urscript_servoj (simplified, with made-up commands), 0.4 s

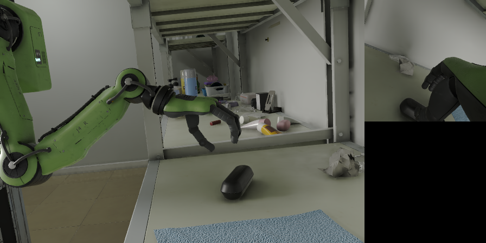R joints 13 16 114 -68 27, 589 -259 97, 41 0 -91, 86 -32 39, 42, tips 16 22 123, 21 76 125, 4 81 125, -12 84 122. Torso joints 858. Camera 513 -958 261, 0 99 -16, 100 -1 -10
servoj([0.2183, 0.2832, 1.9981, -1.1945, 0.4654])
rq_move(145)
set_thumb([0.016, 0.022, 0.123])
set_index([0.021, 0.076, 0.125])
set_middle([0.004, 0.081, 0.125])
set_ring([-0.012, 0.084, 0.122])
set_torso([0.858])

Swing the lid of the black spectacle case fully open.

servoj([0.1787, 0.3767, 1.8940, -0.9904, 0.6185])
rq_move(105)
set_thumb([0.015, 0.011, 0.124])
set_index([0.021, 0.083, 0.125])
set_middle([0.004, 0.083, 0.125])
